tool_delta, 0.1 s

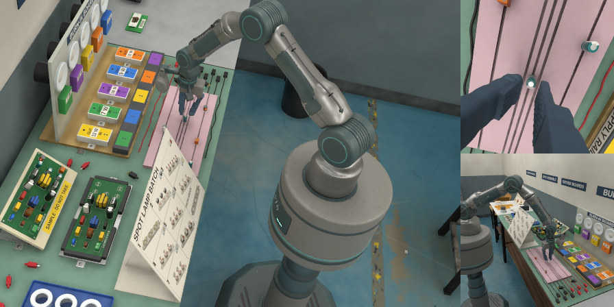R 48 1458 1554, -1 100 0, -99 -1 14, 20. Base. Camera 1523, 11 73 68, 99 -15 0

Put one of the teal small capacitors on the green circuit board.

R500500520 B500500500
